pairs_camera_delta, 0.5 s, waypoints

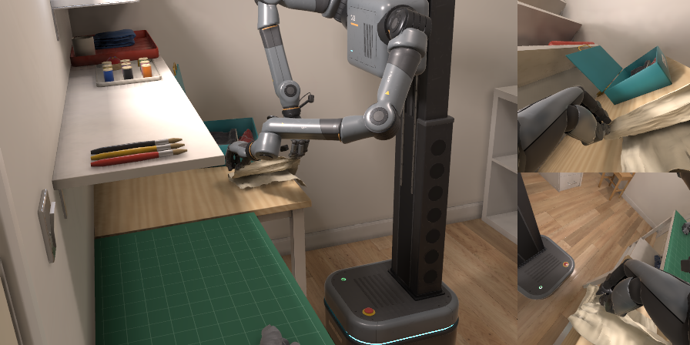R 139 -69 2048, -7 75 66, 32 64 -69, 0, tips 15 48 120, 24 54 125, 6 54 124, -13 49 121. L -72 -22 1973, -26 68 69, 60 67 -43, 0, tips 16 -43 122, 24 -55 125, 6 -54 123, -13 -49 121. Base. Camera 1581, -6 -92 -38

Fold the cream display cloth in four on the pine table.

R: position x=+8 y=+26 z=-7 rotation rx=+2.3 ry=-4.9 rz=-0.7 thumb thumb_x=+5 thumb_y=+15 thumb_z=-7 index index_x=-1 index_y=-14 index_z=-6 middle middle_x=+0 middle_y=-6 middle_z=-3 ring ring_x=+0 ring_y=+1 ring_z=+0 | L: position x=+8 y=+26 z=-7 rotation rx=+3.1 ry=-0.9 rz=+2.4 thumb thumb_x=+4 thumb_y=-20 thumb_z=-9 index index_x=-1 index_y=+16 index_z=-7 middle middle_x=+0 middle_y=+6 middle_z=-3 ring ring_x=+0 ring_y=+0 ring_z=+0 | base forward=+0 left=+0 turn_left=-0.1
